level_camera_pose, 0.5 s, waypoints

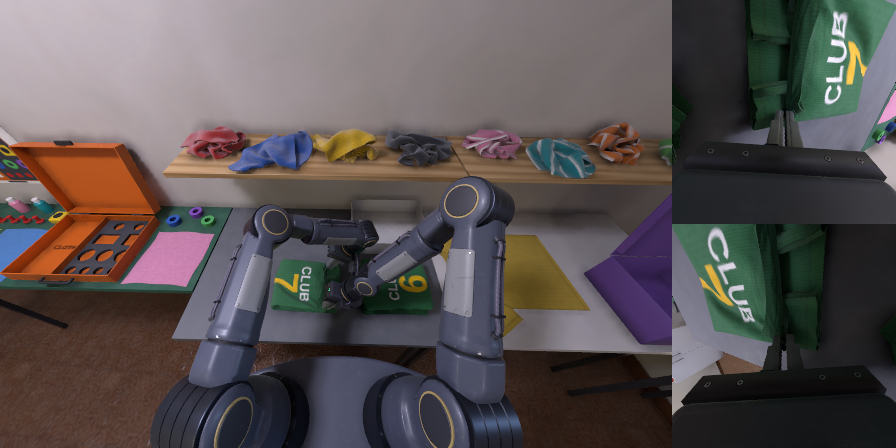R -29 736 297, -53 85 2, 85 53 -3, 7. L -21 736 452, -51 86 2, -86 -51 4, 3. Base. Head 0 48. Camera 771, 0 74 67, 100 0 0
R493684324447585502585553497007 L495684363449586502414449504003 B500500500 E500500

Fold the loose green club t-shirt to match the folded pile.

R493684324448585502585552497018 L495685363450587502413450504018 E501500
